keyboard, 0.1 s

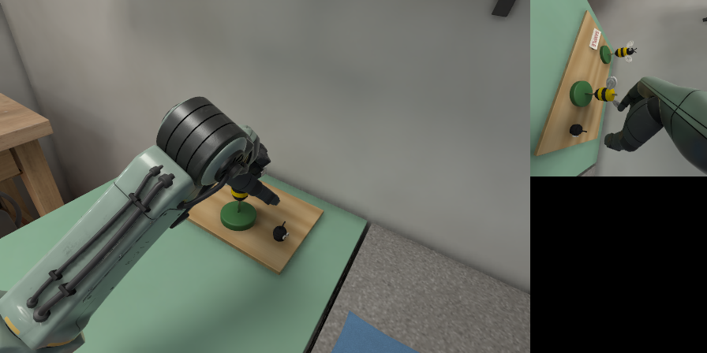R 30 339 430, 61 74 28, -42 0 91, 38, tips 20 16 149, 19 93 150, 8 53 89, -13 48 79. Base. Camera 495, 6 60 80, 99 -11 0

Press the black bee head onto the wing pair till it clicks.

> d7 f12 s3 k1 q3 j1 x3
